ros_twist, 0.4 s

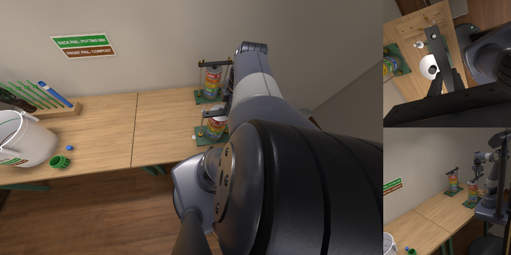R 235 -130 1133, 0 0 -100, -97 26 0, 25. Base. Head -23 61. Camera 0 128 1555, 45 -19 -87, -38 -92 0

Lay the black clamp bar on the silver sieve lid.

twist: {linear: {x: 0.101, y: -0.022, z: -0.012}, angular: {x: 0.00, y: -0.01, z: -0.01}}
gripper: {position: 0.016}
cmd_vel: {linear: {x: 0.000, y: 0.000}, angular: {z: 0.000}}
head: {pan: 0.00, tilt: 0.00}
